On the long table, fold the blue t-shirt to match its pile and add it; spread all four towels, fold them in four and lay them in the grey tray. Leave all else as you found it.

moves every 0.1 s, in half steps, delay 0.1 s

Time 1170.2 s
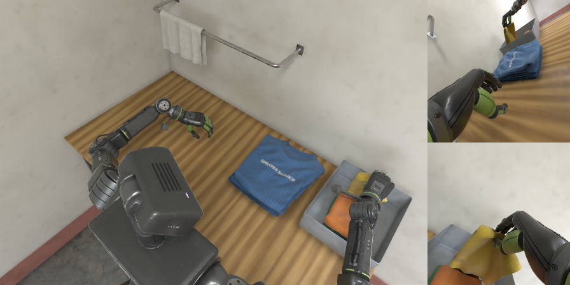C550 R645727393541579546552438559008t516539623i521563626m504561625r487556622l472558609e584708286 L488739464534594496407535510040t514481624i521426625m504426625r487425621l472423609e396714421

R481502479e502494477
R484502479498500501500
R488504486498500501500
hold
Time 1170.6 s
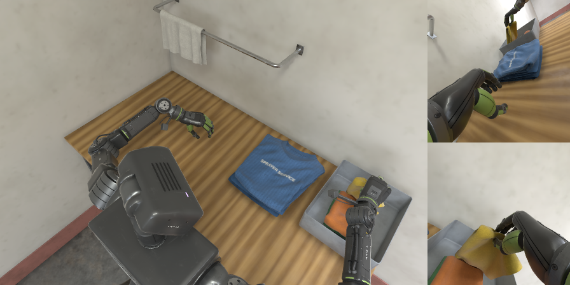C550 R642728389540580545553440560008t516539623i521562626m504561625r487556622l472558609e584707281 L488739464534594496407535510040t514481624i521426625m504426625r487425621l472423609e396714421

hold
hold
hold
hold
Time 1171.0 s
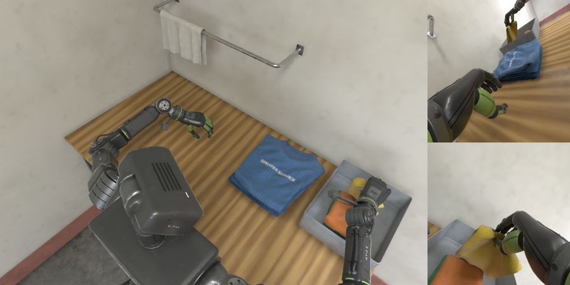C550 R642728390540580545553440560008t516539623i521562626m504561625r487556622l472558609e584707281 L488739464534594496407535510040t514481624i521426625m504426625r487425621l472423609e396714421

R497496499
hold
hold
R499496498
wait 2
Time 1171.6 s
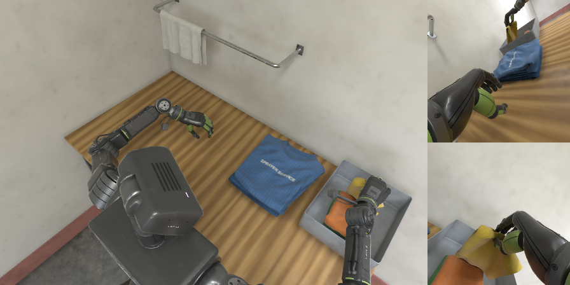C550 R642728390540580545553440560008t516539623i521562626m504561625r487556622l472558609e584707282 L488739464534594496407535510040t514481624i521426625m504426625r487425621l472423609e396714421

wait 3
R491500494498500501500
R483502489497498502500
R481506489497496502500
R481506489497496502500t501512495
R480508487497498502500
